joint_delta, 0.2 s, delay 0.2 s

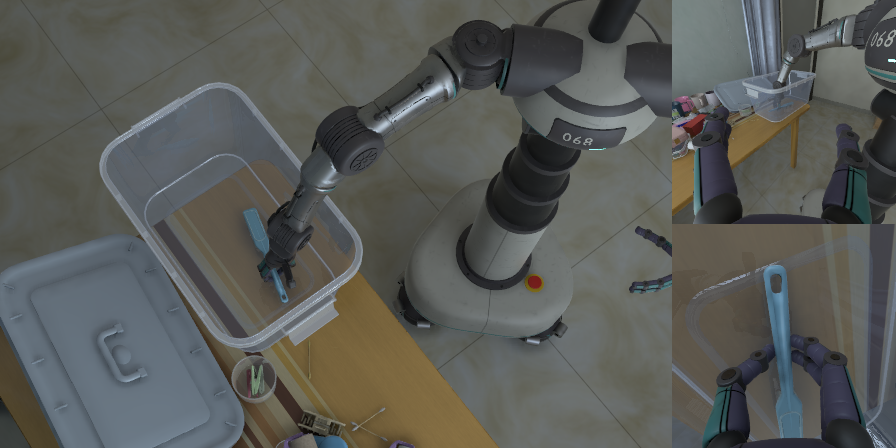R joints 84 49 8 60 -20 -14 29, 292 -478 27, 14 -19 -97, 49 -84 23, 10, tips 0 -12 96, 8 9 97, -8 9 97. L joints 121 57 29 111 27 -58 -49, 286 105 328, -8 -99 -7, -99 9 -11, 83, tips 0 50 96, 8 -49 97, -8 -49 97. Torso joints 358. Camera 818 -311 1611, -38 -4 -93, -14 99 2

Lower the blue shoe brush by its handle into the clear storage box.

R500500499500500500500504t500497499i500503499m500503500
